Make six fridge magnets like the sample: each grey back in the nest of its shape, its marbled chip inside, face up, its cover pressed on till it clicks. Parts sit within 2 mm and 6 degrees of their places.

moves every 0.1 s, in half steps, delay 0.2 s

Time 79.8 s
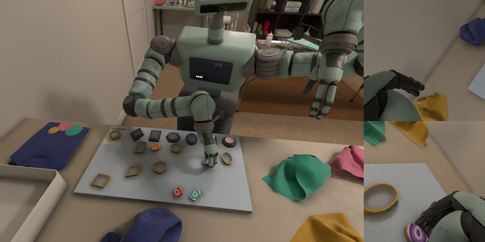C541 R531635353501600500522499402021t513521604i518555605m503555605e460613404 L584565347500600500528500596081t513510603i518411604m503410605e652558391

hold
hold
R499496501
R499482501
R498466504500498500500
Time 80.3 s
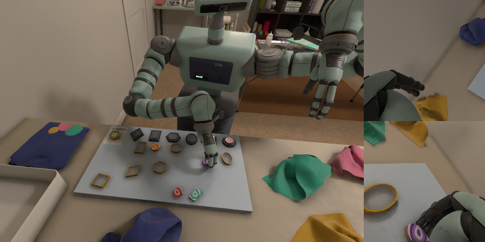C541 R531635353501600500522500402021t513521604i517555605m503555605e460613404 L584565347500600500528500596081t513510603i518411604m503410605e652558391

R495462513501490501500
R491466519500480500500
R484478530500464500500e471508516
R480488543500450500500e461520525
R478494547500444500500
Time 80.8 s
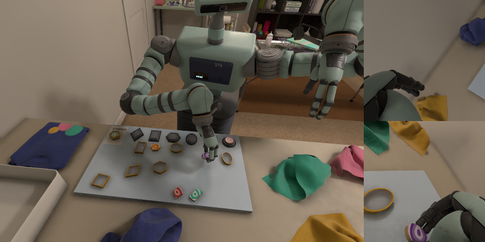C541 R530628356500600500533500406020t512522604i517555605m503555605e457609403 L584565347500600500528500596081t513510603i518411604m503410605e652558392

R478496547500442500500
R479498546500442500500
R479498546501444499500
R477498546501444499500e476514524
R475498547501442501500e479512522
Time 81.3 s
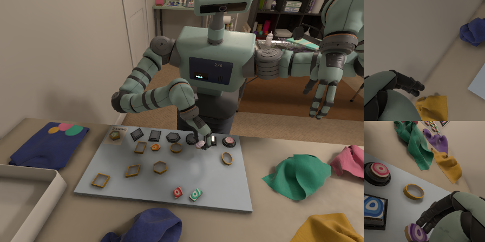C541 R525627367500600499573499432020t512522604i517555605m503555605e447614411 L584565347500600500528500596081t513510603i518411604m503410605e652558392

R478498547501442501500e482506516
R478498544500446500500e485504513
R483504535501458499500
R489508524503472500500
R495506513501486501500
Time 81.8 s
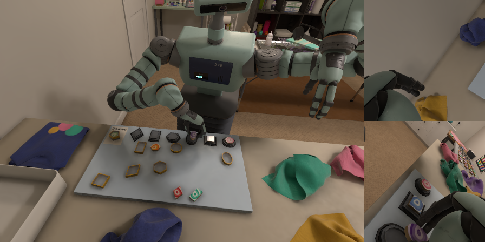C541 R518627380501600499598499482020t512522604i517555605m503555605e440616416 L584565347500600500528500596081t513510603i518411604m503410605e652558392

hold
hold
hold
R498506504500498500500
R498514504
R497514503
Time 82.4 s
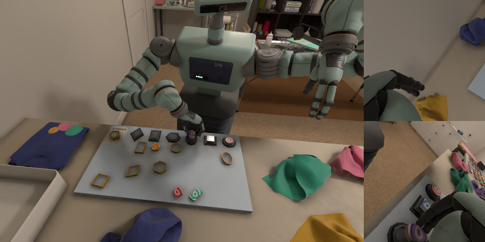C541 R518629382500600500600500491020t512522604i517555605m503555605e440617417 L584565347500600500528500596081t513510603i518411604m503410605e652558392

R499508501
R500504503
R500502503
hold
hold
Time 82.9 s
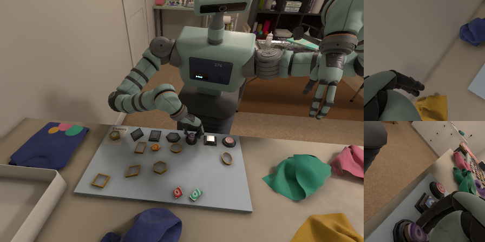C541 R517632382500600500600500492020t512522604i517555605m503555605e440619419 L584565347500600500528500596081t513510603i518411604m503410605e652558392

Rt500503500i500498500m500499500
Rt500501500i500499500m500500501
Rt500499500i500501500m500501500
Rt500498500i500502500m500502500
Rt500498500i500503500m500503500
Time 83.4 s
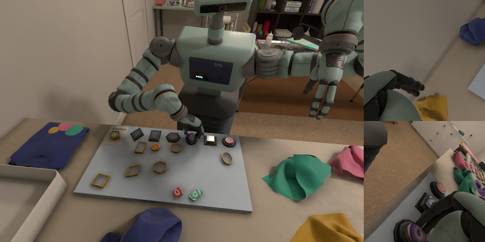C541 R517632382500600500600500492021t512521605i517555605m503555605e440619419 L584565347500600500528500596081t513510603i518411604m503410605e652558392

R499496501t500497500i500503500m500504500
R500480503t500492500i500509500m500509500
R496464501t500493500i500509500m500509500
R479470495500506500500
R458484487500512500500
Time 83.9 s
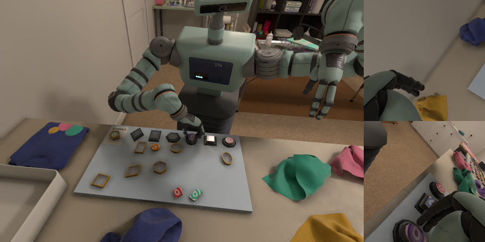C541 R517632382500600500600500492027t512518605i517558605m503558605e440618418 L584565347500600500528500596081t513510603i518411604m503410605e652558392

R428492474500522500500e463498534
R400496464500532500500e454500547
R390500462500534500500e454498550
R393502462500534500500
R416506471500526500500
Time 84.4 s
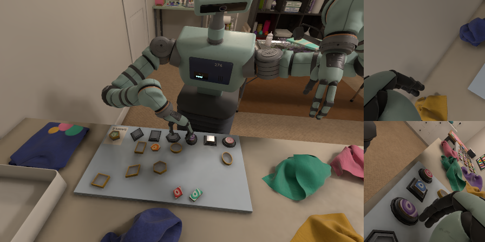C541 R502627376500600500597500476042t512512605i517566605m503567605e431615424 L584565347500600500528500596081t513510603i518411604m503410605e652558392

R446510482499516501500
R473506492499510501500
hold
hold
hold
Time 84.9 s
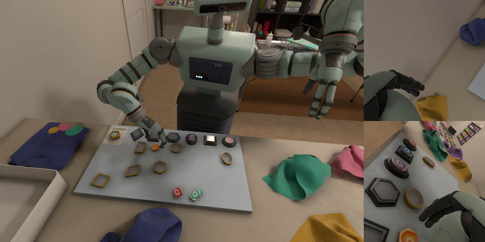C541 R483629369501600500590499456042t512512605i517566605m503567605e424614433 L584565347500600500528500596081t513510603i518411604m503410605e652558392

hold
R501516501
R501530501500498500500
R500524503
R500514503
hold
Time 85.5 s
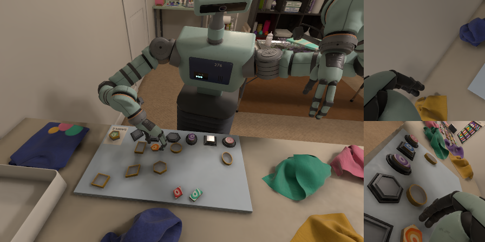C541 R483633369500600500590500456042t512512605i517566605m503567605e425616434 L584565347500600500528500596081t513510603i518411604m503410605e652558392

hold
Rt501500500
hold
Rt501504500i500497500m500498500
Rt501505500i500495500m500495500
hold
Rt500505500i500495500m500496500
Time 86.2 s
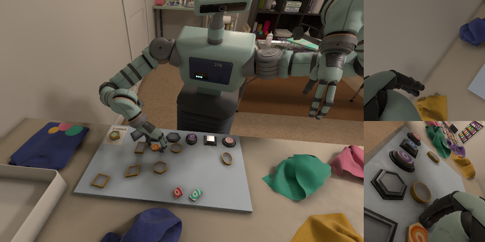C541 R483635369500600500590500457040t512513604i517566605m503566605e425618435 L584565347500600500528500596081t513510603i518411604m503410605e652558392

Rt500505500i500495500m500496500
Ri500495500m500496500
Rt500505500i500495500m500496500
Rt500501500i500499500m500495500
Rt500503499i500498499m500501500
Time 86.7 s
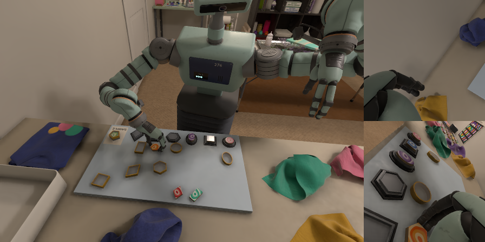C541 R483635369500600500590500457031t513516605i517559605m503560605e425617435 L584565347500600500528500596081t513510603i518411604m503410605e652558392

Rt500507499i500496499m500500499
hold
Rm500499500
hold
Rm500498500
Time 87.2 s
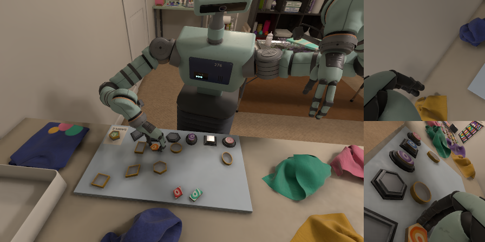C541 R483635369500600500590500456029t513517605i517558605m503559605e425617435 L584565347500600500528500596081t513510603i518411604m503410605e652558392

R500496500
R500482500
R505468506500502500500
R531464531500510500500e497488494
R561468555500516500500e500494497
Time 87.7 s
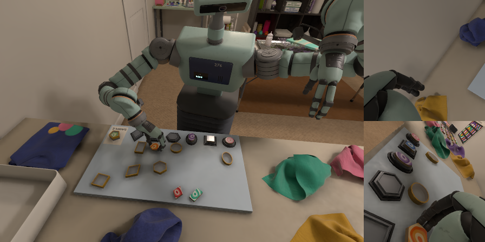C541 R483633369500600500590500456028t512517605i518558605m503559605e425617434 L584565347500600500528500596081t513510603i518411604m503410605e652558391

R572484564500520500500e503500497
R567498561500520500500e507508496
R541502539501512499500
R513500515
hold
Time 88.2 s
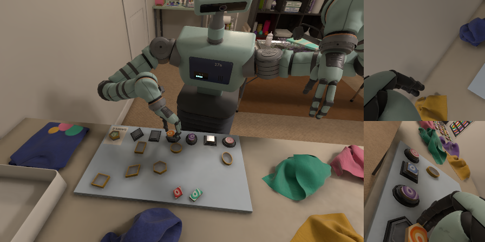C541 R499629383499600500582500443028t512517605i518558605m503559605e425615433 L584565347500600500528500596081t513510603i518411604m503410605e652558392

hold
R499504501499502499500
R500512500497504500500
R500514500
R501510501
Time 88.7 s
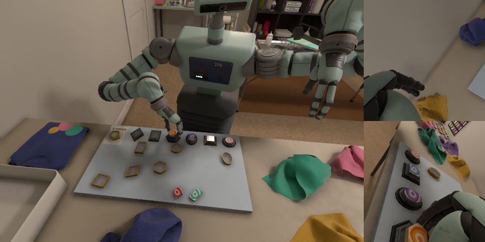C541 R499630383500600500581500441028t512517605i518558605m503559605e425616434 L584565347500600500528500596081t513510603i518411604m503410605e652558392

R500506503
R499502501
hold
hold
Rt501505499i500497499
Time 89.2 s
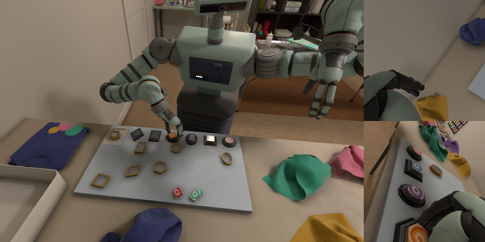C541 R499633383500600500581500441028t512517605i518558605m503559605e425618435 L584565347500600500528500596081t513510603i518411604m503410605e652558392

Rt500502500i500499500m500499500
R500498503t500499500i500501500m500501500
Rt500499500i500501500m500502500
Rt500498500i500502500m500503500
R500494503t500497500i500503500m500503500
R500478503t500496500i500506500m500505500
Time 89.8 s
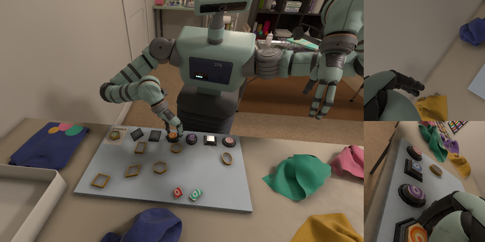C541 R499633383500600499581500441031t512516605i518559605m503560605e425618435 L584565347500600500528500596081t513510603i518411604m503410605e652558392

R501464499t500498500
R508470482500502500500i500503500
R515484460
R525492429500504500500e542502445
R533496402500506500500e560504432
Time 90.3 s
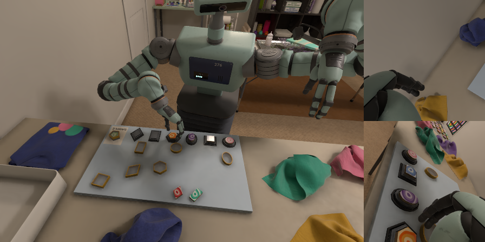C541 R499628382500600499581500441039t512513605i518565605m503565605e425614431 L584565347500600500528500596081t513510603i518411604m503410605e652558392

R538496390500508500500e571500430
R539496389497508500500
R538496390497508500500
R538498390497506500500
R538498390497506500500
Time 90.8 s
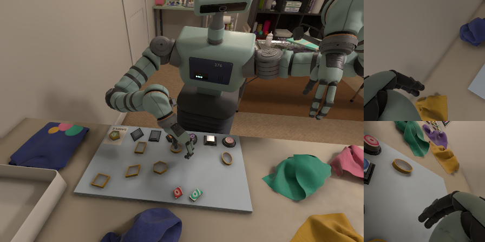C541 R509627355500600501577501436040t512513605i518565605m503565605e441613414 L584565347500600500528500596081t513510603i518411604m503410605e652558392

R536500394497508500500
R528506418
R517508447494504500500
R507504475
R500500494497502500500
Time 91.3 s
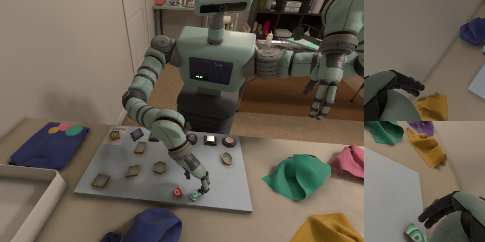C541 R518628326500600502574501432040t512513605i518565605m503566605e463605400 L584566347500600500528500596081t513510603i518411604m503410605e652558392

hold
hold
R498504504t501504500i500497500m500497500
R498512504i500498500m500499500
R498516504499500499500t501507499i500496499m500498499
